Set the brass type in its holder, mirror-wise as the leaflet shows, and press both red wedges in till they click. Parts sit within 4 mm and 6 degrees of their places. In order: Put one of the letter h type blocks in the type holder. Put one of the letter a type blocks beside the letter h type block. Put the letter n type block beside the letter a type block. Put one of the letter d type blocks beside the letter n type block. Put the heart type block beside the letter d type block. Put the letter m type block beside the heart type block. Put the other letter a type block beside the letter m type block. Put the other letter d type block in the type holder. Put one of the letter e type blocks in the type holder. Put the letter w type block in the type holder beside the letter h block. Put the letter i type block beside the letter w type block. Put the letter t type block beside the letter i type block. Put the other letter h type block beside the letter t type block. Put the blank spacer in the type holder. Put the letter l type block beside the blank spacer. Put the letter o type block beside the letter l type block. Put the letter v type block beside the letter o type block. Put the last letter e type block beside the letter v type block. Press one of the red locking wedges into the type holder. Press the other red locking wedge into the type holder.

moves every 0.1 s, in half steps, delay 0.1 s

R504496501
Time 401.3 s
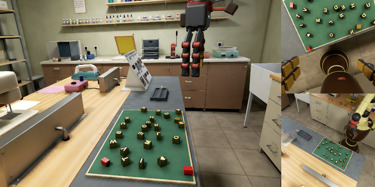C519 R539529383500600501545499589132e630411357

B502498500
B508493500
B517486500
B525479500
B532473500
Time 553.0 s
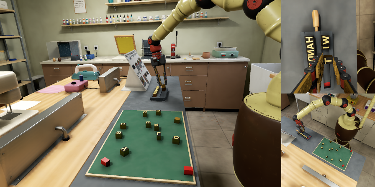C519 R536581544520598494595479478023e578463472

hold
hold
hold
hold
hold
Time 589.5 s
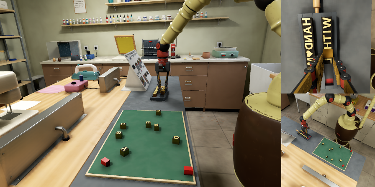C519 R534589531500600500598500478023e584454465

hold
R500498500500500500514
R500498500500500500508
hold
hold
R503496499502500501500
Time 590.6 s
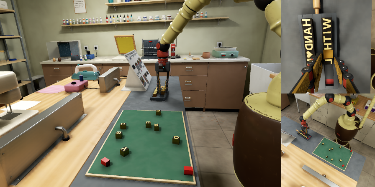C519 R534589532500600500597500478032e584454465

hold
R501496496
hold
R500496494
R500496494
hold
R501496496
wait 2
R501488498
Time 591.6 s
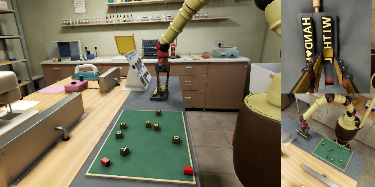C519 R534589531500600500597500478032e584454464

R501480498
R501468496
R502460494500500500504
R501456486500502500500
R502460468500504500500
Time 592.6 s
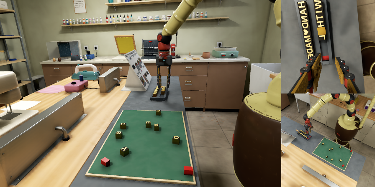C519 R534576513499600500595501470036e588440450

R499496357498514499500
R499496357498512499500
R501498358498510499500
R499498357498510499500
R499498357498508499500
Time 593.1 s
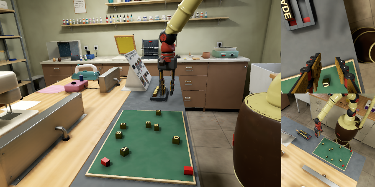C519 R533575477500600501591501460036e592430430

R499498357497506501500
R501498358
R501500358
R498504359
R498510359496498499500
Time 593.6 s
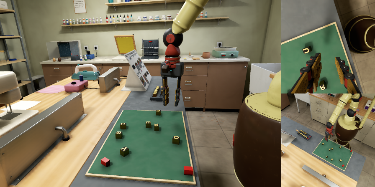C519 R533576440499600502589501455036e595425413

R499512362
R499514373496496500500
R501516389
R500514418
R501512449497498501500
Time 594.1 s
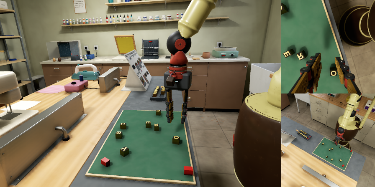C519 R532579406500600501590501457036e594425400

R501506477
hold
hold
R502496501498500499500
hold
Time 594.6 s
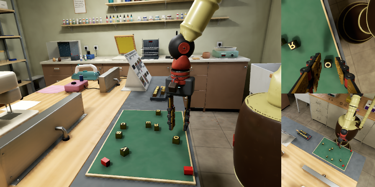C519 R532581399500600500591501458036e593426398

hold
hold
hold
R503498503
R502498505
R502498505
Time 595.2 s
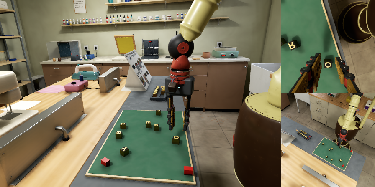C519 R532581399500600500591500458036e593426398

hold
hold
R503498499
R496502488500502500500
R490506477500504500500
R490512472500504500500
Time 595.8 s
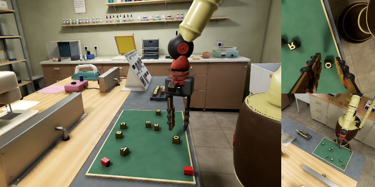C519 R531582398500600500590500457036e591427397

R493518475500504500500
R497524486499504502500
R498524495499502502482
R503518499
R504510500
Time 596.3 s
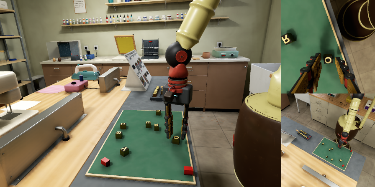C519 R529588394500600500589500455036e586430395

hold
hold
R502496501
hold
hold
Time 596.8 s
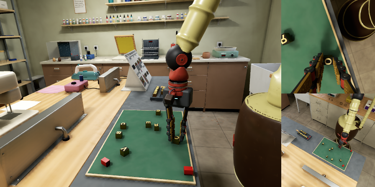C519 R529589393500600500589500455024e585431395

hold
R502488501
R502476501
R502460501
R505450504
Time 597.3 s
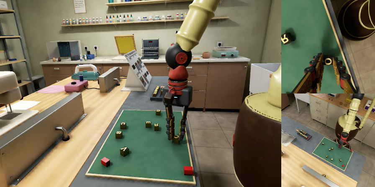C519 R529587393500600500589500455024e587430395

R502452516
R502460533
R503472564
R503478594500502500500
R506484621
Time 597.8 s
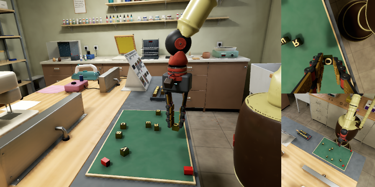C519 R529577403500600500589500455023e594425400

R506488636501502498500
R506494642501502496500
R503496643501500496500
R503498643501498496500
R505496644500496496500
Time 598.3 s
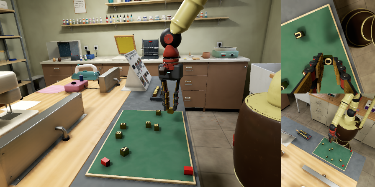C519 R530576438502600498589497454023e592427415

R505496644500496494500
R505496644500494494500
R505498644500492494500
R505498644500488494500
R505500644500488494500
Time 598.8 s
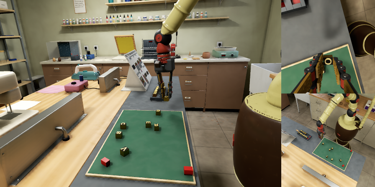C519 R531576475507600495591492459023e586434435

R506502642499486491500
R506508642499484491500
R502510641499484491500
R503514628499484491500
R504514609501484492500
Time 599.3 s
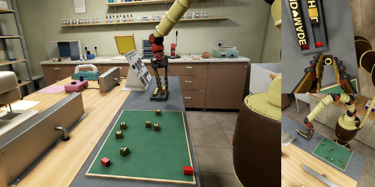C519 R532577508514599494594484470023e581445452

R504512577502488494500
R501508546503492497500
R501504518503496497500
R500500504
hold
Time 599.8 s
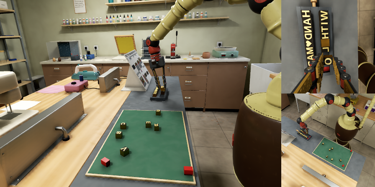C519 R532581526520598495595479478023e577455462

hold
hold
hold
R500496496
R499496493
hold
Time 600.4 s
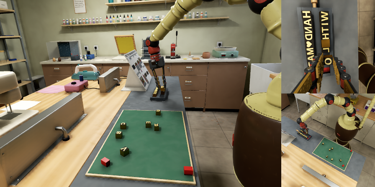C519 R532581527520598495595479478023e577455463

hold
hold
R501506498
R500516500
R502520501
R501516498
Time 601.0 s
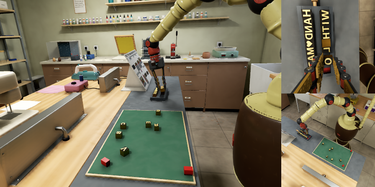C519 R532583526520598495595479478023e576457463

R501510496
R500506496
R498502499501500503500
R496502499500500504500
R501502498503500514500
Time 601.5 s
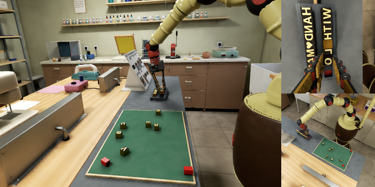C519 R531587527520598495595480478023e576459464

R505502498506500522500
R509502499507500526500
R509502499505500526500
R507502503502500516500
hold
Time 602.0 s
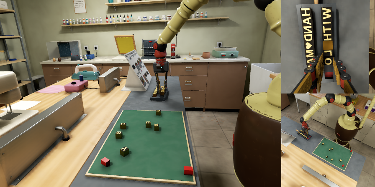C519 R533589527501600500598499478023e584452462

R502496501
R501496498
hold
hold
R503496499502500501514
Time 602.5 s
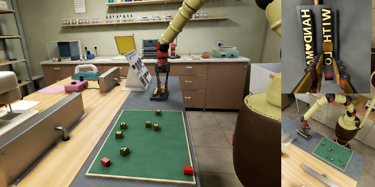C519 R533589527500600499598500478023e584453462

R503496499502500501508
hold
hold
hold
hold
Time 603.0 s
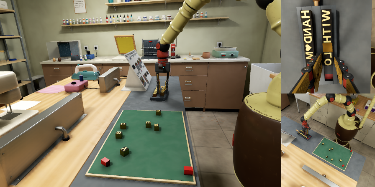C519 R534589528500600500598500478032e584452462

hold
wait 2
R501488498
R501480496
R501466496
R500460494500500500504
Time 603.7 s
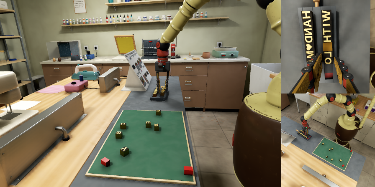C519 R534586527500600500598500478032e585450461

R495458485500498500500
R489462468498496499500
R478466442500490500500
R469472416500486500500
R462480390500482500500
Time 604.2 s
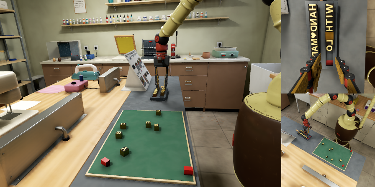C519 R529577517500600500599500484036e585443453

R456486377500478500500
R454492372498476499500
R452496373498476499500
R453498374498476499500
R454498372497474501500
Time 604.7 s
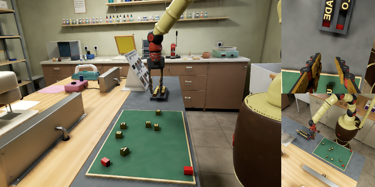C519 R518576488500600501600500502036e582438440

R454496372497472501500
R454496372497472501500
R452498373497472501500
R453498374497472501500
R453498376499472502500
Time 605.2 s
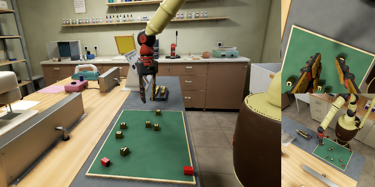C519 R504576452500600501596499529036e576435421

R453496376499472502500
R453496374497472501500
R453496376497474501500
R453500376497474501500
R453504376497474501500
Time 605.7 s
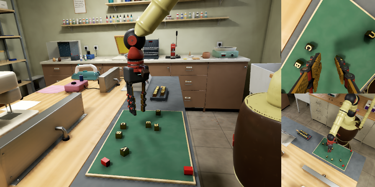C519 R492576419500600501586499551036e570436407

R453508374497474501500
R455510376497474501500
R457514386497476501500
R463514403497480501500
R475514432497488501500
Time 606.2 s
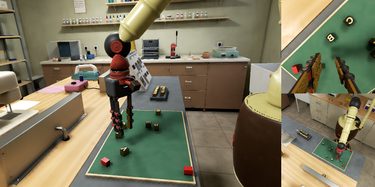C519 R480579389500600501573499569036e562442393

R484510459497492501500
R494504483
hold
hold
hold
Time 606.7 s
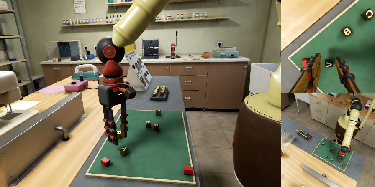C519 R478581384500600500570500571036e559444390

hold
R502498501
R504498501
R505498504
hold
hold
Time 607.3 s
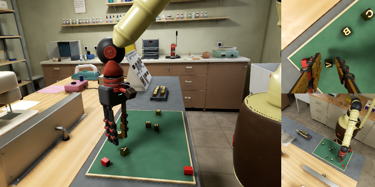C519 R478582384500600500570500571036e559444391

R502496501
hold
R508498497
R518504488
R523510479
R523516479
R517520485
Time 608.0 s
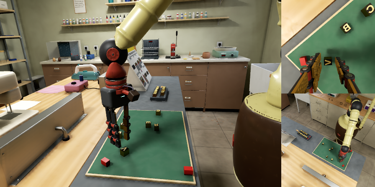C519 R481583381500600500570500571036e560444389

R511524494
R505522498500500500482
R504514501
R504504501
hold
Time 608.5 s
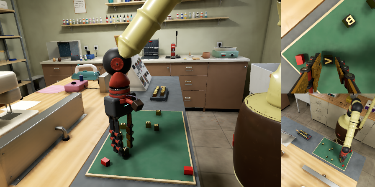C519 R482589379500600500570500571036e559446388

hold
hold
hold
hold
hold
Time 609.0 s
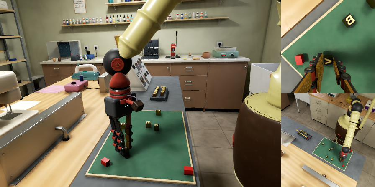C519 R482589379500600500570500571024e559446388

R502498501
R502496501
R502488501
R502476501
R504460500
R506450502
R507450514500504500500
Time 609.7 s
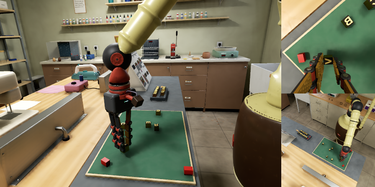C519 R483583379500600500570500571024e562443388

R512460530500506500500
R520470558500510500500
R529478583500516500500
R538484605500522500500
R543488618501524498500
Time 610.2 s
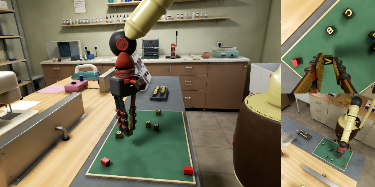C519 R487577393499600500577501564024e567438394

R543492625501524496500
R543494625503526497500
R543498625503528497500
R545496625503528497500
R545496625504528495500
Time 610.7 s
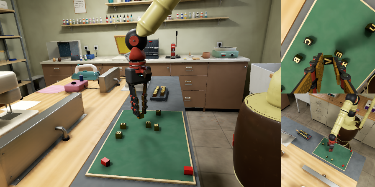C519 R499576428502600500591499542024e574434411

R545496625504528495500
R543498625504526495500
R542496627504526495500
R544496627503528493500
R544496627503528493500
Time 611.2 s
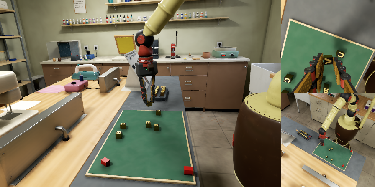C519 R510576460506600500598494519024e576436425

R543498625503526493500
R543498625503526493500
R545498625503526493500
R544502627501524492500
R543506625502522490500
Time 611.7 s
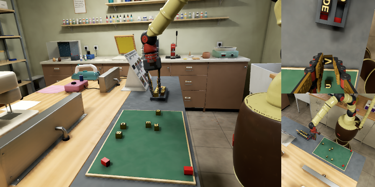C519 R520576489512599499599488497024e577440439

R542510622502522490500
R539512613502520490500
R535514596501516492500
R525512568502512494500
R514508540501508496500
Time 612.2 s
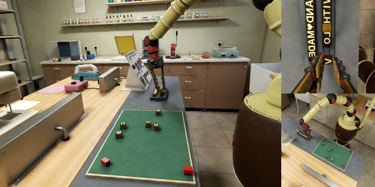C519 R530580518519598495596480480024e577451457

R505502515
R501498503
hold
hold
hold
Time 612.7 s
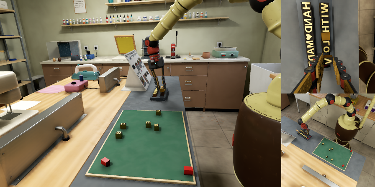C519 R531581522520598495595479478024e576454460

hold
R502496494
R500494494
hold
hold
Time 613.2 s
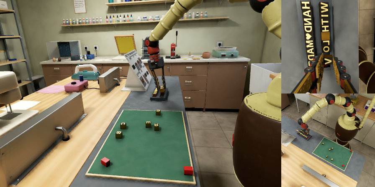C519 R531581522520598495595479478024e576454460

hold
R501508498
R503520499
R503524499
R501518498
R501510498
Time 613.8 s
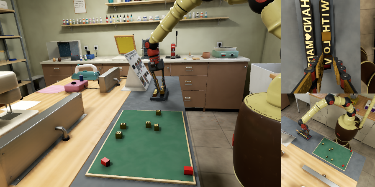C519 R531585522520598495595479478024e575456461

R499504497
R499502497501500503500
R496500499502500505500
R501502498504500512500
R505502498506500522500
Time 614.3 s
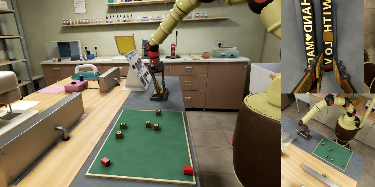C519 R531587522519598495596481478024e575457462

R509504499507500526500
R509502499507500526500
R507502503
R505500504500500504500
hold
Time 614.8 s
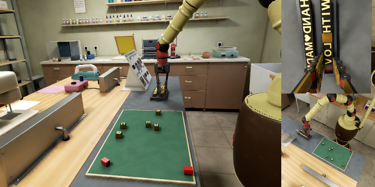C519 R532588522500600500597500478024e583451460

hold
hold
R503502499502500501514
R503502499500500500508
R503502499500500500500
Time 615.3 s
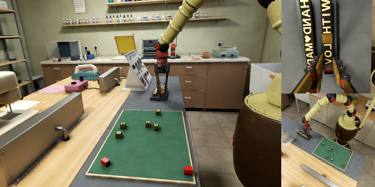C519 R532589522500600500598500478024e583451460

hold
hold
hold
hold
hold
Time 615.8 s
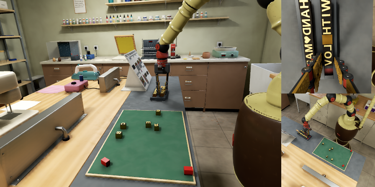C519 R532589523500600500597500478032e583451460

hold
R501488498
R501478498
R501464496
R500458494500500500504
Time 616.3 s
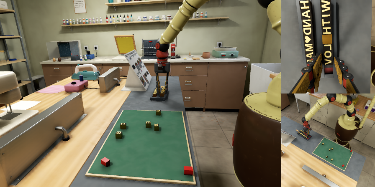C519 R532588523500600500597500478032e584450459

R498456484
R493460469500498500500
R483464441500496500500
R474472414500494500500
R468480390500492500500
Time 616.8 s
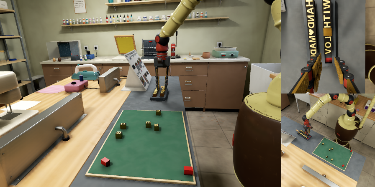C519 R530577514500600500598500480036e585442450

R465488378500490500500
R462494373498490499500
R462496373498488499500
R462498373498488499500
R462498373498488499500
